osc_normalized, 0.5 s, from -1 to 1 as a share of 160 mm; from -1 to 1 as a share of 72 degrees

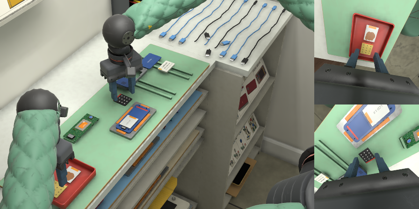R 713 121 40, 0 0 -100, 23 97 0, 48. L 595 464 60, 0 0 -100, -98 -21 0, 43. Camera -62 828 901, 51 -56 -66, -74 -67 0

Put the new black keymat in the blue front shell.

[-0.008, 0.001, 0.000, 0.001, 0.001, 0.259, 0.13, 0.000, 0.000, 0.000, 0.000, 0.000, 0.000, 0.22]
